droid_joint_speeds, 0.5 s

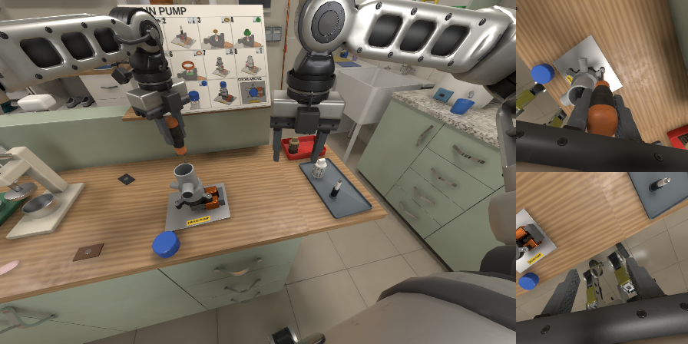R joints 113 54 -93 121 109 -96 92, 353 -196 252, 0 0 -100, -41 -91 0, 66. L joints 105 7 -98 55 -76 93 -92, 548 40 234, 1 2 -100, 65 -76 -1, 29. Torso joints 457. Base. Head -20 44. Camera 117 -28 474, 68 -25 -69, -34 -94 0

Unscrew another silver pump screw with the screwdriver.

[0.00, 0.00, 0.00, 0.00, 0.00, 0.00, 0.00, 0.40, -0.07, 0.04, 0.09, 0.06, -0.09, -0.02, -1.34, 1.00, 0.000, 0.000, 0.000, 0.000, 0.00, 0.00]
